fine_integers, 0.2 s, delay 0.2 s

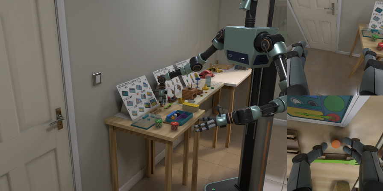R 420 -596 875, -2 -2 -100, -64 -77 3, 35, tips 0 -27 146, 12 26 147, -12 26 147. L 560 312 1082, 75 -58 -32, -62 -78 -4, 126, tips 0 75 145, 12 -74 147, -12 -74 147. Base. Camera 1244 1481 1661, -29 -91 -30, -95 30 -1
41994,-59576,87455,29322,-10556,-176,3517,0,-2666,14562,1151,2551,14692,-1152,2572,14651,56050,31189,108180,21632,-7842,15724,12610,0,7514,14544,1151,-7406,14654,-1152,-7406,14654,0,0,0

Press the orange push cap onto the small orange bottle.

41979,-59594,86826,29299,-10544,-148,3526,0,-2675,14559,1152,2559,14686,-1152,2580,14646,56020,31165,108209,21612,-7846,15749,12610,0,7516,14543,1152,-7410,14652,-1151,-7410,14652,12,12,0
